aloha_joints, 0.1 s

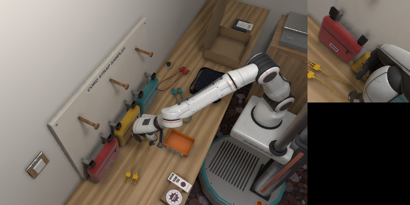R joints -56 29 86 -47 51 47, 506 541 193, -4 -4 -100, 96 26 -5, 21, tips 21 37 177, 22 96 178, 9 62 106, -14 57 94, -30 56 85. Torso joints 541. Camera 114 1022 1368, 34 -48 -81, -82 -57 0
[-0.978, 0.512, 1.497, -0.825, 0.889, 0.828, 0.15, 0.021, 0.037, 0.177, 0.022, 0.096, 0.178, 0.009, 0.062, 0.106, -0.014, 0.057, 0.094, -0.030, 0.056, 0.085, 0.541]

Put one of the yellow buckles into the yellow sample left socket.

[-1.003, 0.657, 1.383, -0.851, 0.839, 0.900, 0.15, 0.021, 0.037, 0.177, 0.021, 0.096, 0.178, 0.009, 0.062, 0.106, -0.014, 0.057, 0.094, -0.030, 0.056, 0.085, 0.541]
